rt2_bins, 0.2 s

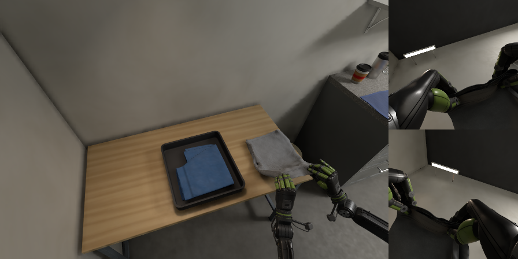R 470 -91 186, 91 42 -4, 3 1 100, 0, tips 14 36 124, 21 51 126, 1 50 126, -12 47 122, -27 88 110. L 468 34 189, 91 -42 -4, -4 0 -100, 0, tips 15 -37 126, 21 -52 126, 3 -52 127, -13 -47 122, -28 -49 109. Base. Camera 148 519 1029, 64 -16 -75, -28 -96 -4

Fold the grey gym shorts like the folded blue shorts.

0 128 128 128 128 128 128 255 128 128 128 128 128 128 128 128 128 128 128 128 128 128 128 128 128 128 128 128 128 255 128 128 128 128 128 128 128 128 128 128 128 128 128 128 128 128 128 128
